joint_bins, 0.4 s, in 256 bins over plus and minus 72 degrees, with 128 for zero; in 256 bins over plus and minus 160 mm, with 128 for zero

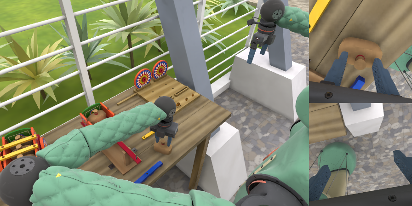R joints 127 86 -96 134 -66 110 -128, 449 -439 302, 0 0 -100, 0 -100 0, 110. L joints 99 41 -104 133 -91 80 26, 531 78 41, 0 0 -100, -91 -41 0, 44. Torso joints 554. Base. Camera 103 526 833, 54 -50 -67, -68 -73 0

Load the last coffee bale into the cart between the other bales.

128 128 128 128 128 128 128 255 128 128 128 128 128 128 128 0 128 128 128 128
